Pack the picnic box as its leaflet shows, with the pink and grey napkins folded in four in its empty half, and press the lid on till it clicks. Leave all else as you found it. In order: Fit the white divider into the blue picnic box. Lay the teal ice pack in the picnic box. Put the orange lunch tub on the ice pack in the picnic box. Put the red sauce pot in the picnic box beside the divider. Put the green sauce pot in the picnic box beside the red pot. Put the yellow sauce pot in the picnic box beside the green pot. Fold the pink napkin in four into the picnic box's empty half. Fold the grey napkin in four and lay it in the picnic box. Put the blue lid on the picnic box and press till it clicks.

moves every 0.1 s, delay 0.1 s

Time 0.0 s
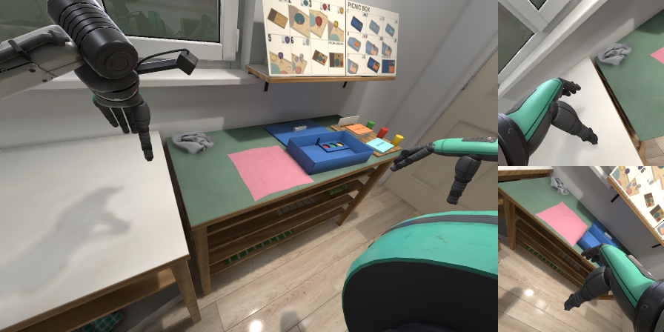C539 R608561323500600501446499584096t515488623i521606624m504606625r487607622l472604602e616564239 L449557333500600500553500415096t515512623i521394624m504394625r487393622l472396602e409536249 E467530

hold
R500497500 L500496499
R500491499e499501507 L501489499e506503501
R501483499e498498511 L501480499501500500500e511502500
R501475499501500501500e499491512 L501474499e514495498
R501471499e500486512 L501471498e514489498
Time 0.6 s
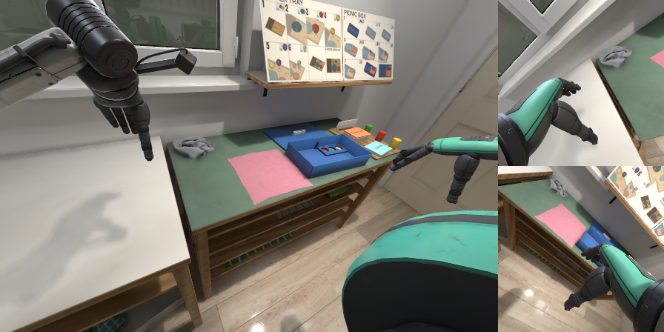C538 R607561325499600501446499584096t515488623i521606624m504606625r487607622l472604602e615570244 L448556334500600501553501415096t515512623i521394624m504394625r487393622l472396602e410542251 E467530

R500475499e500485509 L500475499500500501500e513487498
R499478500e500484507 L500479500e511486497
R499479501e500484506 L499481501e510486497
R499480500e500484505 L500481501e510487497
R500481500e499485506 L500481500e511488498
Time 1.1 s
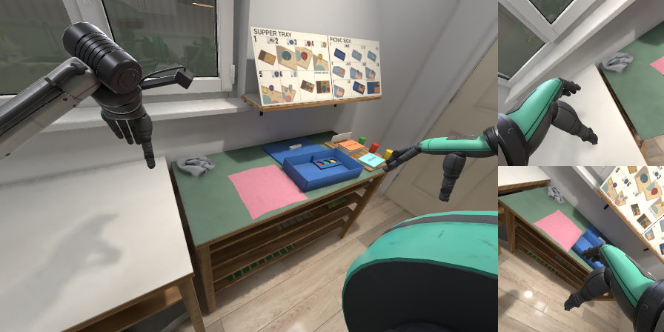C536 R603563331499600502446498584096t515488623i521606624m504606625r487607622l472604602e611576255 L444558339500600501553501415096t515512623i521394624m504394625r487393622l472396602e413549255 E467530

R500480500500500499500e498485508 L500482500e511489498
R499482501e497486507 L500485500499500499500e512490498
R499488501e495490505 L499491501e512495497
R499496501499500500500e495497505 L499498501e510502499
Re497501504 Le505505500
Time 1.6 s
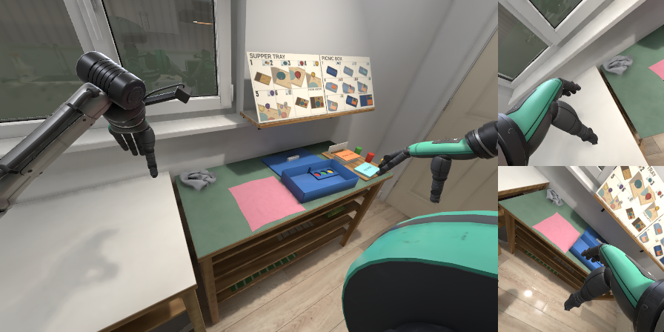C534 R600566336500600501446499584096t515488623i521606624m504606625r487607622l472604602e607581263 L441562344501600500553500415096t515512623i521394624m504394625r487393622l472396602e417555257 E467530

hold
hold
hold
R480508502e503498486 L493510482500503500500e478505484
R460518505e505495474 L486523465500507500500e458510467
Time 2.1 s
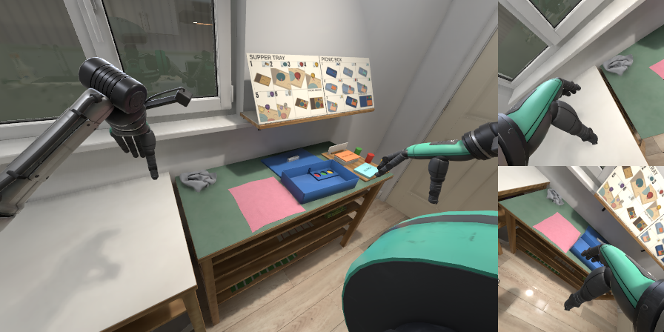C534 R599567336499600501446499584096t515488623i521606624m504606625r487607622l472604602e606581263 L441563343501600500553500415096t515512623i521394624m504394625r487393622l472396602e418557257 E467530

R450523504e502499477 L480530456500509500500e455517457
R449523504501500500500e498504488 L480530455500509500500
R451524506 L482530456499509500500
R452524507 L483530458499509500500
R452524507 L483530458499509499500
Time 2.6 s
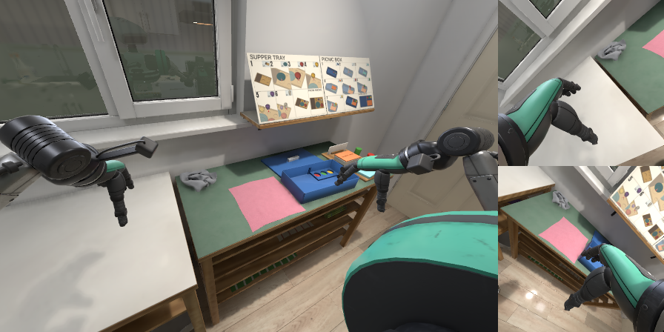C534 R574579339500600500446500584096t515488623i521606624m504606625r487607622l472604602e607581255 L432578321500600501539501408096t515512623i521394624m504394625r487393622l472396602e399566236 E467530

R450523506e495507507 L482530456499509499500
R450523506 L482529456499509500500e485512441
R450523506 L482529457499509500500
R451524506501500501500 L482530458499509500500
R451523507502500501500 L482529458500509500500
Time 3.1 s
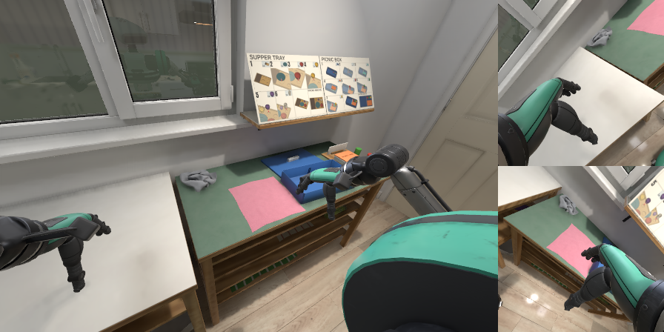C534 R549592343500600500446500584096t515488623i521606624m504606625r487607622l472604602e606582260 L422594299500600501524501403096t515512623i521394624m504394625r487393622l472396602e390573206 E467530

R450523507 L482529457500509500500
R450523506 L482530457499509499500
R450523507 L482530458499509499500
R454522507 L483527461500508500500
R471514504 L490516475500505500500
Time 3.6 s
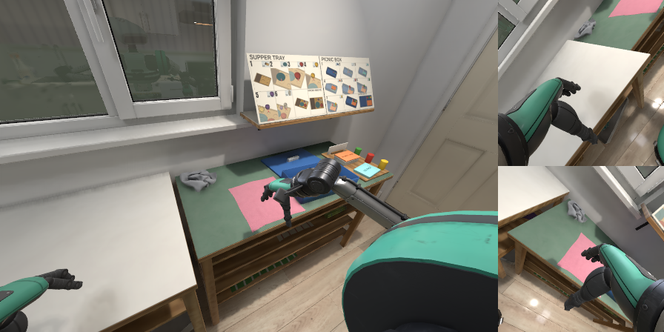C534 R523605346500600501446499584096t515488623i521606624m504606625r487607622l472604602e605578277 L413610277500600501507501400096t515512623i521394624m504394625r487393622l472396602e387560174 E467530

L497505491
L500500499
hold
hold
B501497500
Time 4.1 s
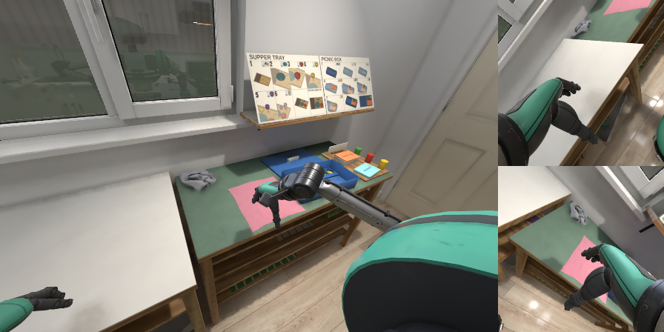C534 R518607346499600502446498584096t515488623i521606624m504606625r487607622l472604602e603577283 L411613272500600501504501400096t515512623i521394624m504394625r487393622l472396602e388552167 E467530

B502492499
B503486498
B504480497
B505473497
B506468496
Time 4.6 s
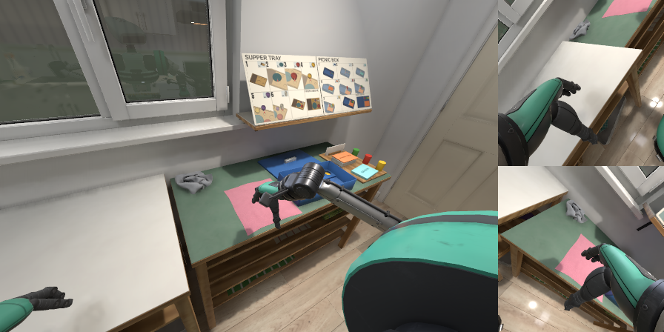C534 R518607347499600502446498584096t515488623i521606624m504606625r487607622l472604602e602577282 L411613272500600501505501400096t515512623i521394624m504394625r487393622l472396602e387552166 E467530

B507463495
B509458495
B510453494
B510448494
B511444493
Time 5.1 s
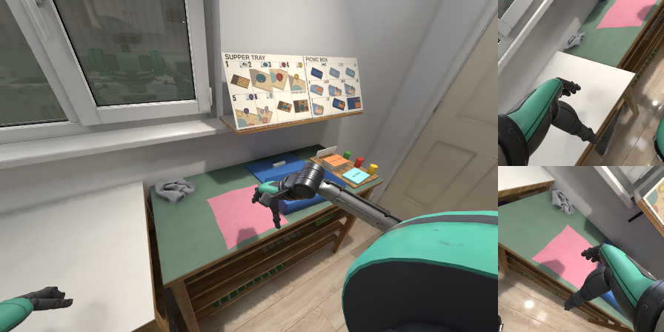C534 R518607347499600502446498584096t515488623i521606624m504606625r487607622l472604602e601577281 L411613272500600501505501400096t515512623i521394624m504394625r487393622l472396602e386552165 E467530

R501500501 B512440493
B513437492
B513434492
B513432491
B513431491
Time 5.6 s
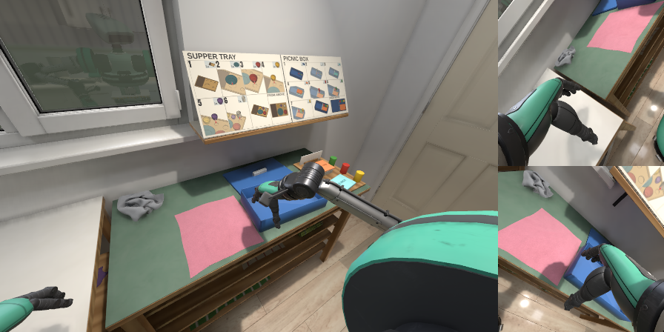C534 R518607347499600502446498584096t515488623i521606624m504606625r487607622l472604602e601577281 L411613272500600501505501400096t515512623i521394624m504394625r487393622l472396602e386552164 E467530

B514429491
B514428491
B514428491
B514429491
B515429492
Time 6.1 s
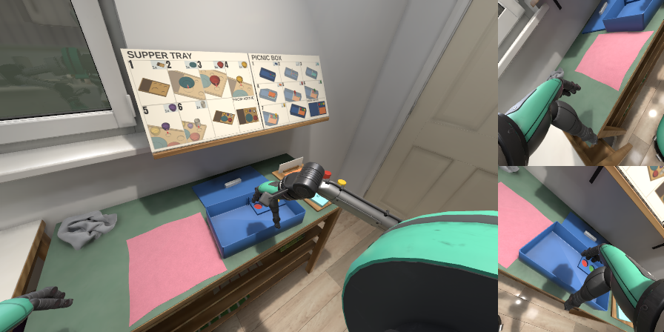C534 R518607347499600502446498584096t515488623i521606624m504606625r487607622l472604602e600577280 L411613272500600500505500400096t515512623i521394624m504394625r487393622l472396602e385552164 E467530

B514431492
B513433492
B513435491
B513437492
B512441493
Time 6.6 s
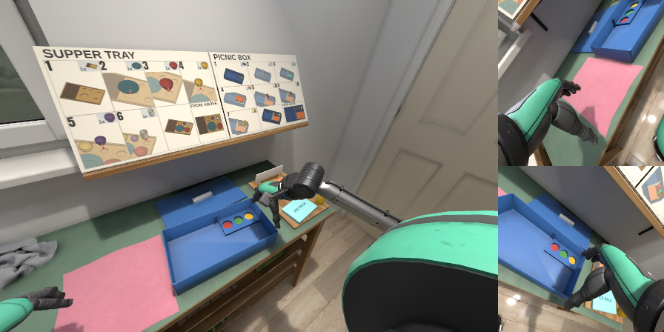C534 R518607347499600502446498584096t515488623i521606624m504606625r487607622l472604602e600577281 L411613272500600501505501400096t515512623i521394624m504394625r487393622l472396602e385552164 E467530

B511445493
B510449493
B509454494
B508459495
B507464496
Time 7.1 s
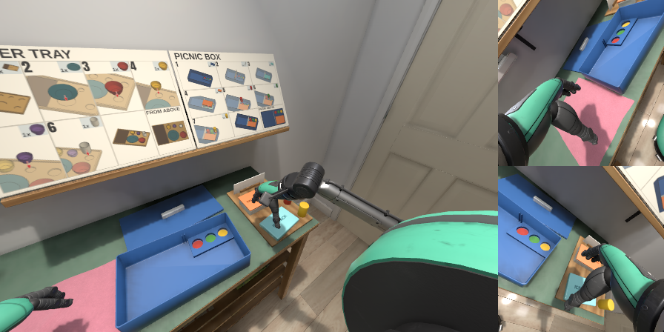C534 R517607347499600502446498584096t515488623i521606624m504606625r487607622l472604602e601577281 L411613272500600500505500400096t515512623i521394624m504394625r487393622l472396602e386552165 E467530

B506469496
B505475497
B504481498
B503487499
B502493499
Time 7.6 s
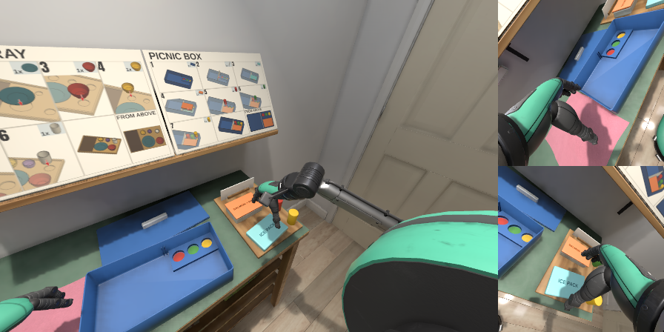C534 R517607347499600501446498584096t515488623i521606624m504606625r487607622l472604602e602577282 L411613272500600500505500400096t515512623i521394624m504394625r487393622l472396602e387552166 E467530

hold
hold
hold
hold
hold
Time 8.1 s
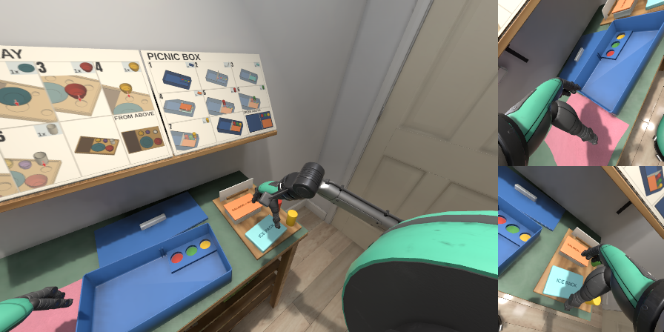C534 R518607347499600502446498584096t515488623i521606624m504606625r487607622l472604602e603577283 L411613272500600501505501400096t515512623i521394624m504394625r487393622l472396602e388552167 E467530

E502502
E519515
E547537
E575559
E589570
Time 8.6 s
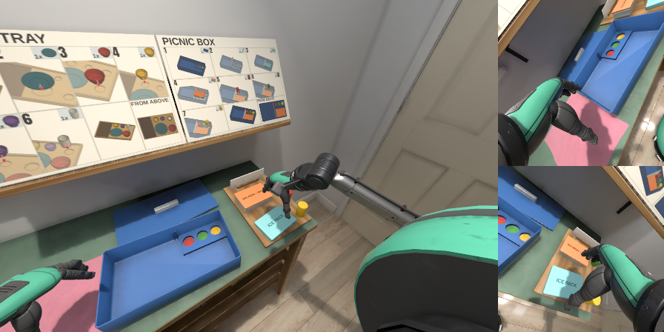C539 R530605345499600502455498589096t515488623i521606624m504606625r487607622l472604602e608575273 L416611282500600501494501400096t515512623i521394624m504394625r487393622l472396602e382550180 E473534

E580562
E552541
hold
hold
hold
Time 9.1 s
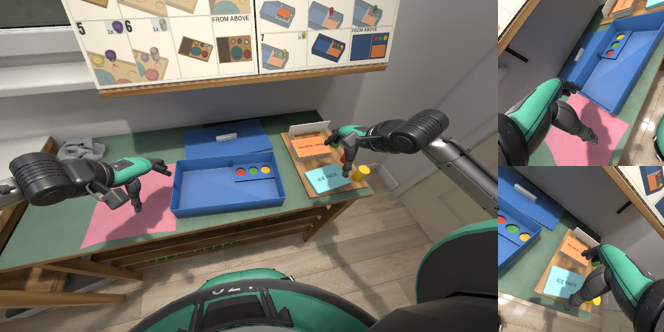C554 R565599332500600502485498599096t515488623i521606624m504606625r487607622l472604602e617570239 L438605308500600500463501407096t515512623i521394624m504394625r487393622l472396602e373544222 E492549

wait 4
Rr500498500
Ri501500500m501500500r500475500l501490505
Ri502500500m502500500r501445484l504460505
Ri502500500r502442458l507438483
Rr502463446l506449456
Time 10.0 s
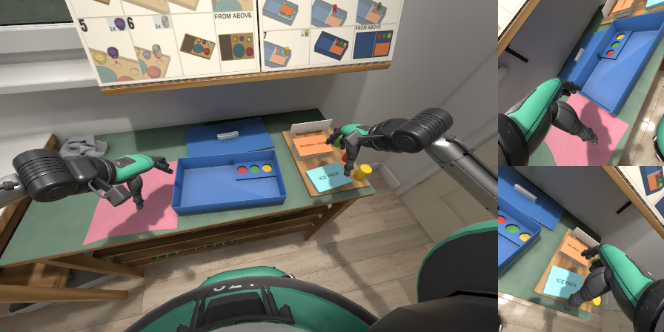C554 R566599332500600502486498599096t515488623i523605624m505606625r488563614l475576610e617570238 L438605309500600501463501407096t515512623i521394624m504394625r487393622l472396602e373544223 E492549

Rr501488463l503477457
Rr501499486l500498475
Rr500501497l500501494
R500501505t500503501i500494501m500497500r500500499l500501496
R502506524500499500500t500509501i500488501m500491500r500500499
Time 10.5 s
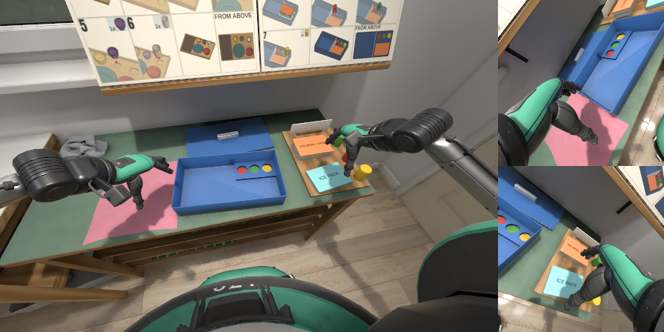C554 R566599332500600502486498599096t515488623i523605624m506606625r490540567l478539562e617570238 L438605309500600501463501407096t515512623i521394624m504394625r487393622l472396602e373544223 E492549

R504510544500498500500t500512501i501486501m500488500
R506512554500497500500t500511500i501488500m500488500
R506512556500497500500t500511500i500489500m500488500
R504512555501497501500t500513500i500489500m500488500
R503512554501498501500t500514500i500489500m500488500
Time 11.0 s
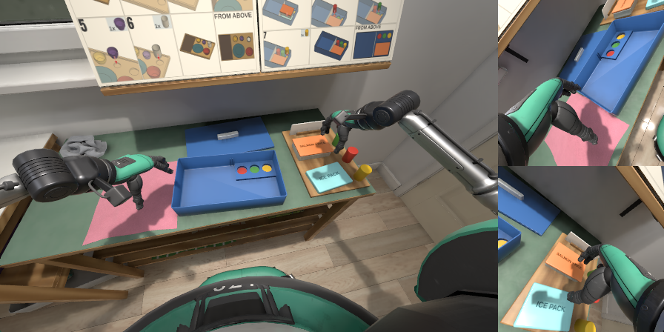C554 R568605356500600501482499598067t515505624i524585626m506588625r490540566l478539560e614569256 L438605309500600500463500407096t515512623i521394624m504394625r487393622l472396602e373544222 E492549

R501513554501498500500t500512500i500488500m500488500
R499514554t500510500i500495500m500489500
R495515554t500502500i500496500m501495500
R493513549t500502500m501496500
R494507530t500499500m500499500
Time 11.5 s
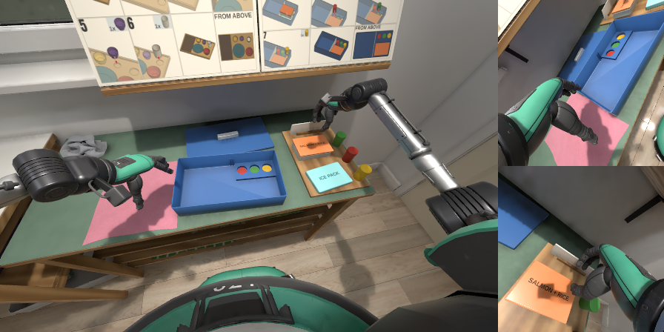C554 R568612384499600500480500598039t515519624i524573626m506573625r490540566l478539560e598574277 L438605309500600501463501407096t515512623i521394624m504394625r487393622l472396602e373544223 E492549

Rt500509499i499495499m500495499r500500499l501500499
Rt500502500i500499500m500499500r500500499l501500500
R500500499t500506499i500497499m500497499
R500502503t500499500i500502500m500502500r500500501
R499509516i500502500
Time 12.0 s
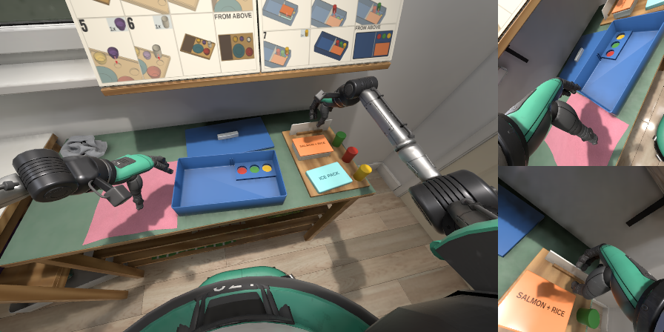C554 R567613390500600502480498598030t515524624i524569625m506569625r490540565l479539559e592574284 L438605309500600501463501407096t515512623i521394624m504394625r487393622l472396602e373544223 E492549

R499515525
R499519519
R500519509
R500519502
R500517500
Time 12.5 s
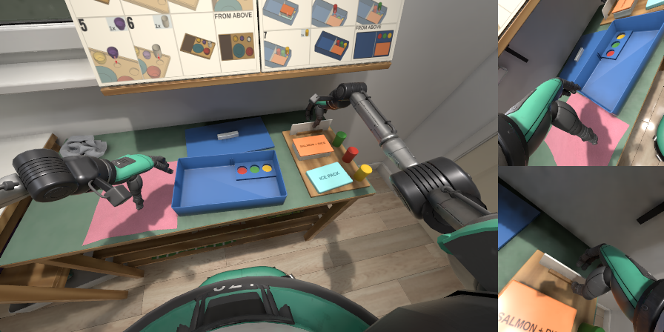C554 R567622397499600501480499598033t515523624i524571625m506572625r490540566l479539560e585572289 L438605309500600500463500407096t515512623i521394624m504394625r487393622l472396602e373544222 E492549

R500511499
hold
R500500500
Rt500502500i500497500m500497500
Rt500504500i500496500m500496500
Ri500496500m500496500
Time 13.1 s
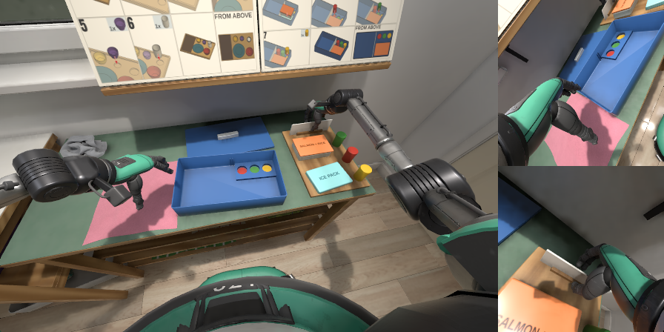C554 R567626397500600502480498598032t515523624i524571625m506571625r490540566l479539560e584574290 L438605309500600500463501407096t515512623i521394624m504394625r487393622l472396602e373544223 E492549

Rt500503500i500496500m500496500
Rt500503500i500496500m500496500
Rt500503500i500496500m500496500
Rt500503500i500496500m500496500
Rt500503500i500496500m500496500
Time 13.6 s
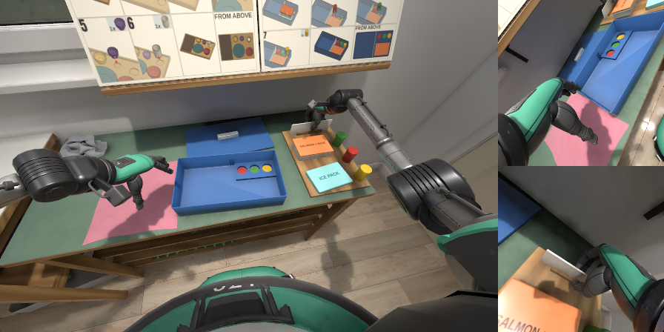C554 R567626397500600502480498598020t515529624i524564625m506564625r490540566l479539560e584574290 L438605309500600500463501407096t515512623i521394624m504394625r487393622l472396602e373544223 E492549

Rt500503500i500496500m500496500
Rt500503500i500495500m500496500
Rt499503500i500495500m500496500
Rt499503500i500495500m500496500
Rt500504500i500495500m500496500
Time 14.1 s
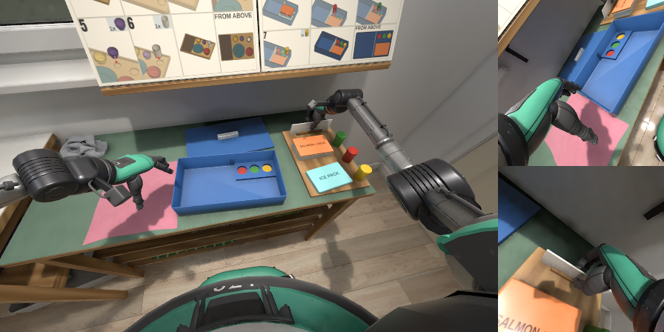C554 R567626397500600502480498598010t515533624i524557625m506558625r490540566l479539560e584574290 L438605309500600500463501407096t515512623i521394624m504394625r487393622l472396602e373544223 E492549

Rt500504500i500495500m500495500
Rt500504500i500497500m500495500
Rt500504500i500500499m500498500
Rt500504499i499496499m500498499r500500499
Rt501510496i498493497m499496497r500500497l500500498
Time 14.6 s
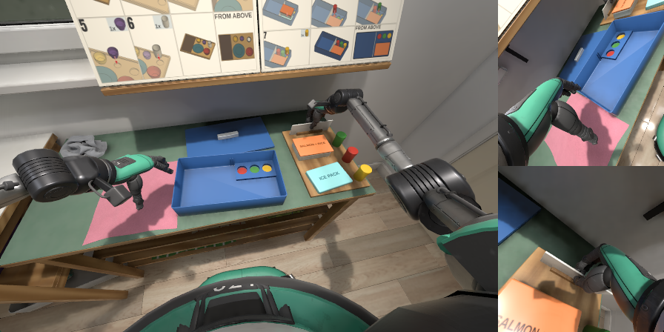C554 R567626397500600502480498598002t515537625i524553626m507553626r490540566l479539560e584573290 L438605309500600500463501407096t515512623i521394624m504394625r487393622l472396602e373544223 E492549

Rt502516493i497489496m499492495
Rr500500497l501500497
Rt502516494r500500497
Rr500500497l501501497
Rr500500497
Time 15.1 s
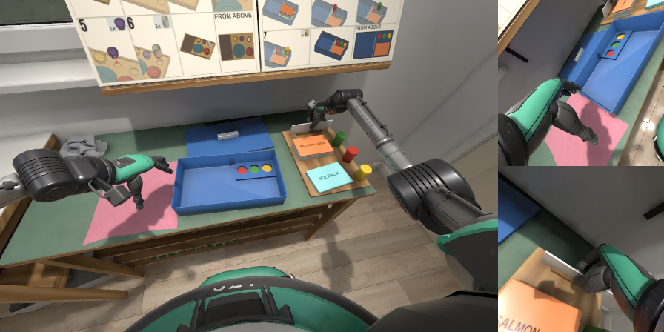C554 R567626397499600502480498598000t515538624i523552626m506553625r490540562l479539556e583574290 L438605309500600500463501407096t515512623i521394624m504394625r487393622l472396602e373544223 E492549

hold
Rr500501497l500500498
hold
hold
R500488499m499493497r500501498l500501498
R500477499
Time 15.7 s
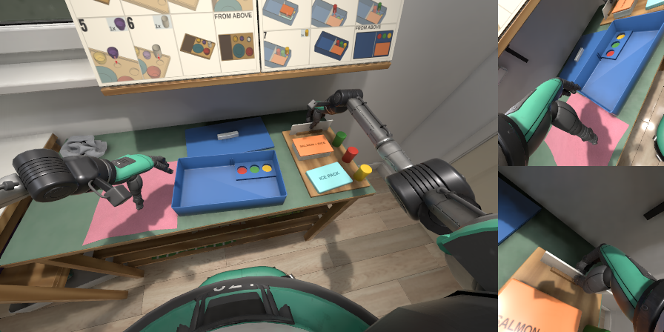C554 R567626397499600502480498598000t515538624i523552626m506553625r490541558l479540553e583574289 L438605309500600500463501407096t515512623i521394624m504394625r487393622l472396602e373544223 E492549

R500471498
R497473494500499500500r499501499l500501499
R489476482500495500500
R480479469499492500500
R473483461499490500500
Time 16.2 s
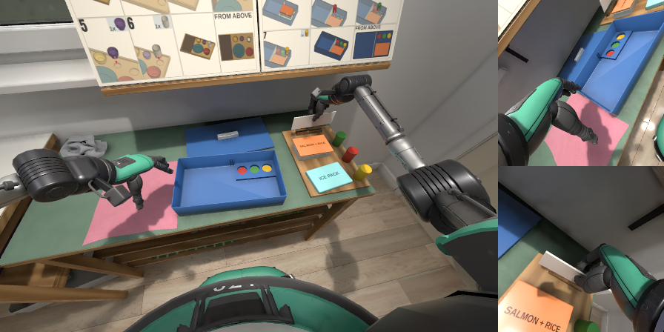C554 R565613394500600502477498597000t515538624i523552626m506553625r490542556l478542551e589573287 L438605309500600500463501407096t515512623i521394624m504394625r487393622l472396602e373544223 E492549

R469487458500488501500
R465492459499487501500
R462494461499487501500
R460496463499486500500
R460497464499486500500
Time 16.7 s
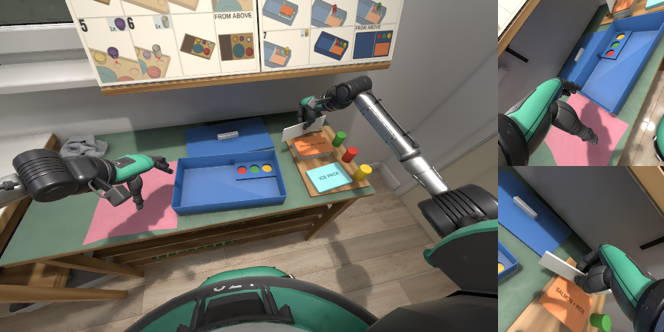C554 R548607373499600502458498591000t515538624i523552626m506553625r490542556l478542551e596577277 L438605309500600500463501407096t515512623i521394624m504394625r487393622l472396602e373544223 E492549

R459497464499486501500
R459497464499486501500
R459497464499486500500
R459497464499486500500
R459497466500486501500
